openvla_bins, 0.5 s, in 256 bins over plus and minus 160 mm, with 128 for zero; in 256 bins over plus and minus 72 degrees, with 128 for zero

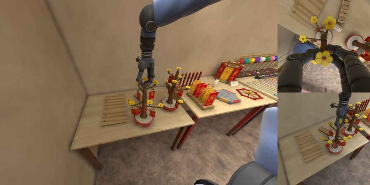R 45 -61 626, 0 80 60, 77 -39 51, 17, tips 0 -23 177, 15 18 178, -15 15 179. Base. Head -12 37. Camera 726, 0 -80 -60

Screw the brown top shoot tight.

127 128 129 128 201 183 0 128 137 125 128 123 126 128 124 126 128 128 128 128 128
